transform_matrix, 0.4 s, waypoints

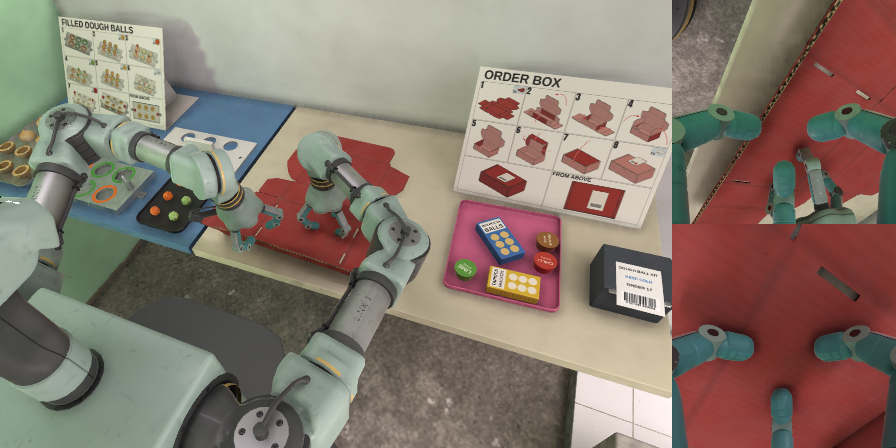R 577 -44 804, 0 1 -100, -100 -1 0, 50, tips 0 -33 134, 29 17 134, -30 15 134. L 455 72 886, 28 0 -96, 49 86 14, 39, tips 0 28 132, 24 -13 133, -24 -14 132. Base. Camera -17 -370 1593, 58 30 -76, 37 -92 -8
right matrix: 0.008 -1.000 0.001 0.577 -1.000 -0.008 0.007 -0.044 -0.007 -0.001 -1.000 0.804; gripper: 0.050; thumb: 0.000 -0.033 0.134; index: 0.029 0.017 0.134; middle: -0.030 0.015 0.134
left matrix: -0.828 0.488 0.276 0.455 0.507 0.862 -0.003 0.072 -0.239 0.137 -0.961 0.886; gripper: 0.039; thumb: 0.000 0.028 0.132; index: 0.024 -0.013 0.133; middle: -0.024 -0.014 0.132
base: 0.000 0.000 0.000

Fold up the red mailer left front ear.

right matrix: 0.013 -1.000 0.000 0.573 -1.000 -0.013 0.002 -0.046 -0.002 0.000 -1.000 0.784; gripper: 0.066; thumb: 0.000 -0.035 0.135; index: 0.038 0.022 0.142; middle: -0.034 0.028 0.139
left matrix: -0.758 0.637 0.141 0.435 0.633 0.770 -0.077 0.154 -0.158 0.031 -0.987 0.879; thumb: 0.000 0.029 0.132; index: 0.024 -0.014 0.133; middle: -0.024 -0.014 0.133
base: 0.001 0.000 0.000
